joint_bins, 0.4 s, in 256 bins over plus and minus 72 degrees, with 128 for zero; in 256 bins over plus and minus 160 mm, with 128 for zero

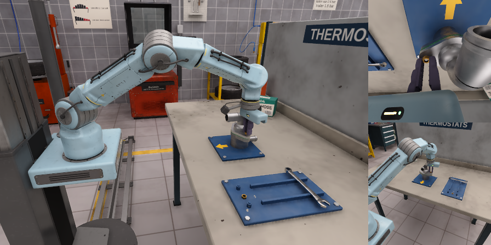R joints 31 53 37 69 -53 79 -26, 681 -138 100, 1 1 -100, -18 98 1, 12. Torso joints 496. Base. Camera 312 -816 440, 17 90 -39, 98 -19 0

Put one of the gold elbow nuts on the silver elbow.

120 126 111 126 143 125 203 0 128 128 128 128
